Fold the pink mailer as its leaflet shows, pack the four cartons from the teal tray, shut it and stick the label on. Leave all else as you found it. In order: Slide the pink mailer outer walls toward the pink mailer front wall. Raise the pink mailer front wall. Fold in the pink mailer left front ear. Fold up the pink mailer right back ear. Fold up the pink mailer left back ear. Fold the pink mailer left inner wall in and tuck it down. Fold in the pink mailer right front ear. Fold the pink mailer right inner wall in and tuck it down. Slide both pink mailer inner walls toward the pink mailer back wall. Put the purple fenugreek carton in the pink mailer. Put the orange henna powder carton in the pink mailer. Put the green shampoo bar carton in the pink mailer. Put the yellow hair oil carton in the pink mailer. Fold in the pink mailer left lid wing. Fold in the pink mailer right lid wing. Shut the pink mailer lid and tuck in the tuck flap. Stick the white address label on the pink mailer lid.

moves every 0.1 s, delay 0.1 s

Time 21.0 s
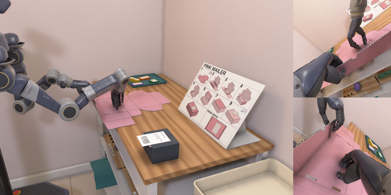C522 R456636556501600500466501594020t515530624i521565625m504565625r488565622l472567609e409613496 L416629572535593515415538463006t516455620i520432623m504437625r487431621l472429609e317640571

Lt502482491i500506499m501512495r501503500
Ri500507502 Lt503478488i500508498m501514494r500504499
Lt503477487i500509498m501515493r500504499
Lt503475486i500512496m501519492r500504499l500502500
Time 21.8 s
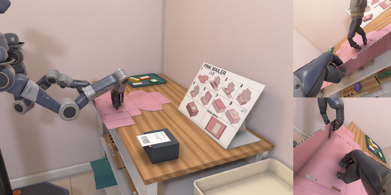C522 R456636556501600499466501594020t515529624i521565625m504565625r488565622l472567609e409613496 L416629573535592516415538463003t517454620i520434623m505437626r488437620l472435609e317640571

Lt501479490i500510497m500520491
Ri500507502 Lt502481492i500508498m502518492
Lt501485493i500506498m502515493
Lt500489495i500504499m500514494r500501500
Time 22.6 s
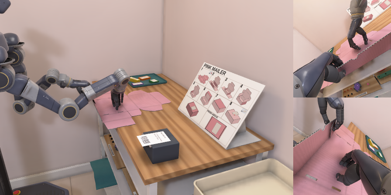C522 R457636556501600500466501594046t516514624i521575624m504575625r487578622l472580609e409613496 L416629572535593515415538463007t516456622i521433624m504436627r488437621l472435609e317641571

Rt500485499i501524499m500509501 Lt500503500i500496500m501496500r500495500l500495500
Rt499497500i500514500m500506501 Lt500512501i500492501m500493499r500492500l500493500
Rt499521500i500492500m500498500 Lt500527502i500482501m499487499r500485501l500487500
Rt501540496i500474499m500494500 Lt500534501i500474500m499483499r500483501l500480500
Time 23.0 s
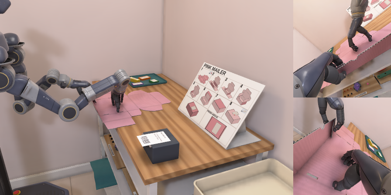C522 R457637556500600500466500594068t516501624i521591624m504577624r487580622l473583609e409613496 L416629572534593515415538463027t516468623i521424625m505428626r488428621l472426610e317641571

Rt503553488i499464495m500489498r500497500l500496500 Lt499530501i500467498m499481500r500479501l501483499
Rt503554488r500493500l500492500 Li500482499m500486499r500487500
Rt503541487i500482496m500496499r500501500l499500500 Li500496500l501495498
Rt497476507i501515504m500506503r500497500l500498500 Li500508501
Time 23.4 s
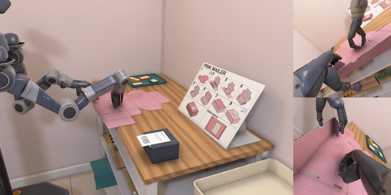C522 R456637557501600500466500594000t518549615i520559621m504566621r488576621l473578609e408614496 L416629573534593515415538463080t515497624i521396624m504409625r488408622l473411609e317641571

Rt497465509i501521504m499516504r500505500l500505500 Li500508501
Rt497466508i501524505m499519505r500506500 Li500508500
Rt498476504i501523504m499518504r500505500 Li500506500
Rt499481502i500519502m500514503r500501500
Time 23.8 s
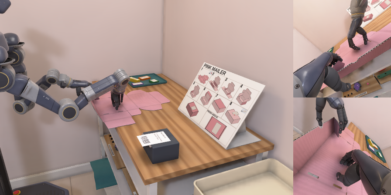C522 R457636556501600500466500594041t515520624i521573624m504579625r488581621l472583609e409613496 L416629572535593515415538463076t515498624i521406625m504408625r488408622l473408608e317640571

Rt499485501i500518501m500512502 Li500503500
Rt500488500i500517500
Ri500514500
Li500502501
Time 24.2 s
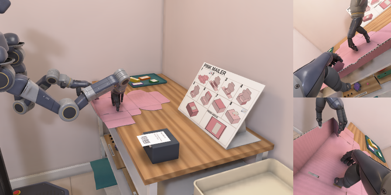C522 R457636556501600500466500594062t515509624i521590625m504582625r488581621l472583609e409613496 L416629572534593515415538463075t515498624i521408625m504408625r488408622l473408608e317640571

Rt500496500i500502500m500507502
Rt500497500i500499500 Li500502501
Rt499498500i500497500
Rt499499500i500495500m499507502
Rt499500500i500493500m499506502 Li500502500
Rt500502500i500491500
Rt500503500i500490500
Rt500504500i500490500
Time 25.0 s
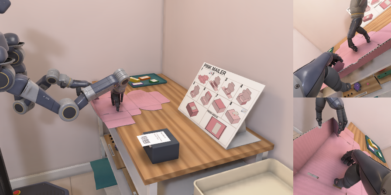C522 R456636556501600500466500594061t515508624i521586625m504581625r488581621l472583609e409613496 L416629572534593515415538463075t515498624i522408626m504408625r488408622l473408608e317641571

Rt500505500i500490500 Li499502500
Rt500506500i500490499
Rt500507500i500489499m500506502
Rt500508500
Rt500508500i500498500
